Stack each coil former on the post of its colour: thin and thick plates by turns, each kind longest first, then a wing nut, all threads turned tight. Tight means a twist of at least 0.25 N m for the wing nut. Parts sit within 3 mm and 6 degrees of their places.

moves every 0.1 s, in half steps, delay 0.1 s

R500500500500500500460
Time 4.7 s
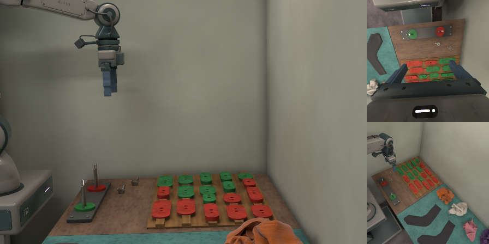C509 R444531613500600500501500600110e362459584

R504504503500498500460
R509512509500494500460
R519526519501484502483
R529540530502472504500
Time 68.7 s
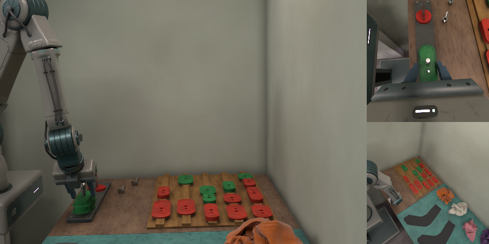C509 R424602589506581558600493499048e394470571

R501424502
R506418506
R530436527497500499500
R559464555496500500513
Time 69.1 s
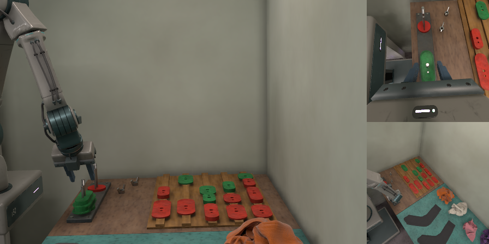C509 R424586589507582557600493499048e378463577

R579494571494500501500
R583510576490500503500
R583520574488502502500
R583524576485502501500
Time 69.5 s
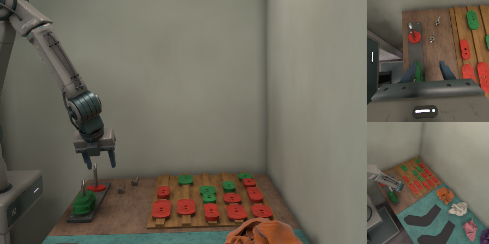C509 R440585603505585552600494499061e386466582

R584526573482502500500
R584526573482500500500
R583528571483502502500
R582528572481502503500
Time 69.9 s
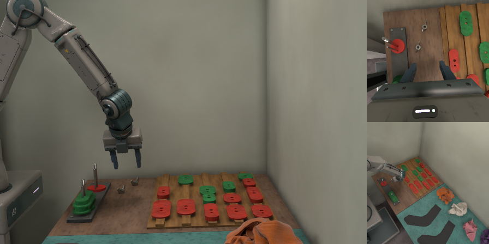C509 R458590619504591541600496499061e399472592

R582528572480502501500
R582528572480500501500
R582528572483500502500
R583526571485502501500
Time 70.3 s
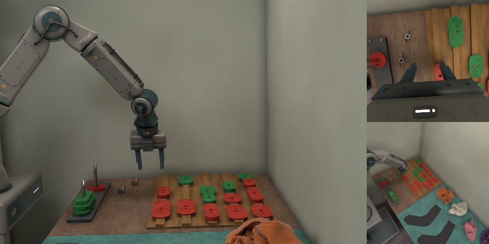C509 R475596633502596528600498499061e410483607

R578526569487502500500
R572528563489500501500
R564530556491500500500
R555530548
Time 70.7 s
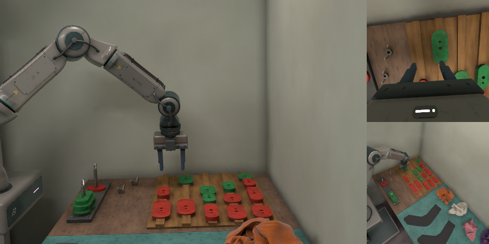C509 R491601647500598519600500498061e420499620

R538522537
R525514521500500500500
R514506509
hold
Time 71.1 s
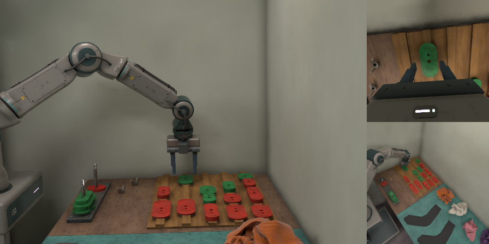C509 R499605654500598517600500498061e424507623

R500500500
hold
hold
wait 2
R500506500
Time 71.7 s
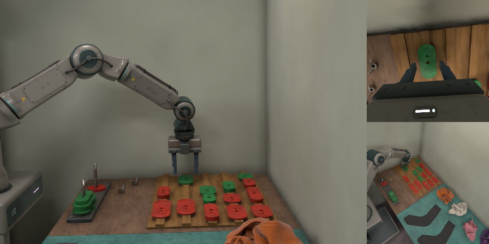C509 R499606654500598518600500498061e424507623

R500514500
R500524500500498500500
R498532501
R498528501500498500500
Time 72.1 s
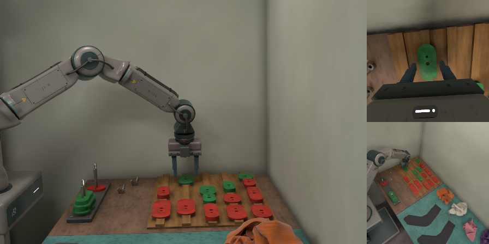C509 R499610654500598517600500499061e425509624

R498520501
hold
R500504500500500500482
hold
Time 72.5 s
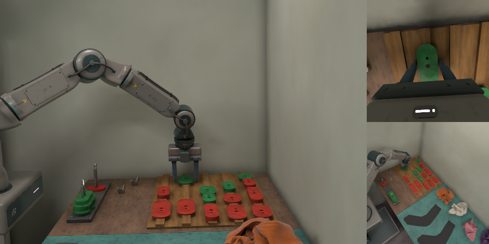C509 R499613654500598517600500500053e426510624

hold
hold
R500498500
R500490500
R499476498
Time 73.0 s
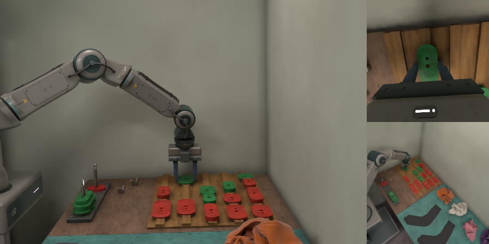C509 R499612654500598517600500500052e426510624

R491456491
R480442479500496500500
R462440459500474500500
R446452441500448500500
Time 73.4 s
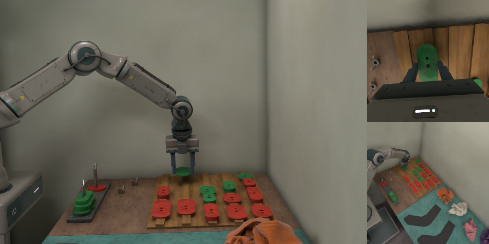C509 R495602650499598517600500507052e421501620

R437466434500422500500
R438478435498404501500
R445486439498394501500
R449488443499394503500
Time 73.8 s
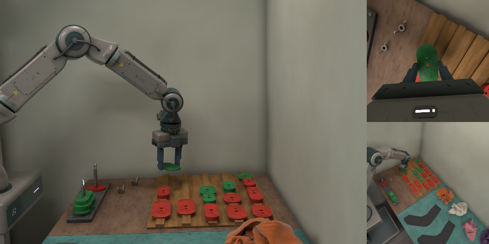C509 R482597637490599513576500565052e417491610

R453488446501394502500
R454490448500394500500
R455490449500394500500
R457488448500394500500
